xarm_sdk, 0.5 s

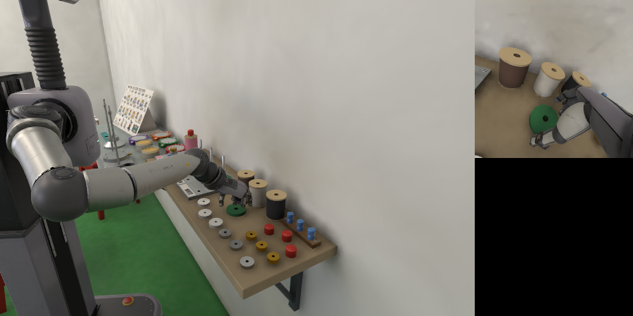R 537 -116 28, 3 34 -94, 100 -8 0, 48, tips 13 -2 105, 12 80 105, 5 37 62, -9 34 55. Base. Camera 491 -835 462, 7 92 -38, 100 -7 -1
arm.set_servo_cartesian([537.4, -116.4, 27.6, 179.9, -20.1, 85.6])
arm.set_gripper_position(503)
arm.move_thumb(12.8, -1.8, 104.6)
arm.move_index(12.4, 80.2, 105.3)
arm.move_middle(5.4, 36.7, 62.4)
arm.move_ring(-8.6, 33.9, 55.4)
base.move(0.0, 0.0, 0.0)

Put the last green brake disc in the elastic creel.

arm.set_servo_cartesian([537.5, -116.4, 10.6, 179.9, -20.1, 85.5])
arm.set_gripper_position(368)
arm.move_thumb(12.8, 6.0, 104.6)
arm.move_index(12.5, 70.2, 105.3)
arm.move_middle(5.4, 36.7, 62.5)
arm.move_ring(-8.6, 33.9, 55.0)
base.move(0.0, -0.3, 0.0)
